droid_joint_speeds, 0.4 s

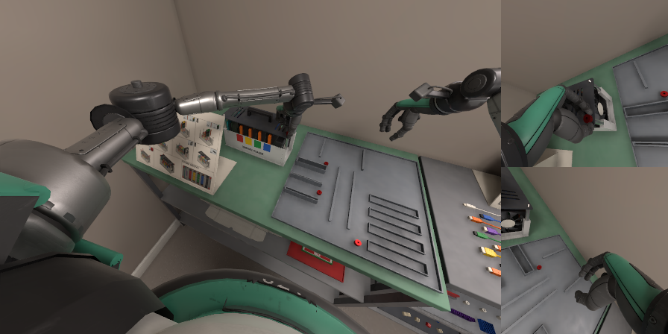R joints 52 38 -28 83 49 -79 3, 610 -274 236, 0 -1 -100, 96 27 -1, 28, tips 15 25 124, 24 68 125, 7 68 125, -10 40 66, -21 39 60. L joints 82 19 -87 78 46 -78 76, 596 29 183, -1 1 -100, -98 -21 0, 14, tips 15 -27 124, 24 -55 126, 6 -58 125, -10 -40 66, -21 -39 60. Torso joints 366. Base. Head 17 49. Camera 86 22 570, 61 19 -77, 28 -96 -1

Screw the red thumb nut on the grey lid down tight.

[-0.01, 0.00, 0.00, 0.01, 0.00, 0.00, 0.00, 0.71, 0.000, 0.000, 0.000, 0.000, 0.000, 0.000, 0.000, 0.000, 0.000, 0.000, 0.000, 0.000, 0.000, 0.000, 0.000, -0.07, 0.34, 0.14, -0.05, 1.01, 0.95, -2.38, 1.00, 0.000, -0.023, -0.005, -0.003, 0.015, -0.004, -0.001, 0.012, -0.004, 0.000, 0.000, -0.012, 0.003, 0.001, -0.009, 0.002, 0.000, 0.000, 0.000, 0.00, 0.00]
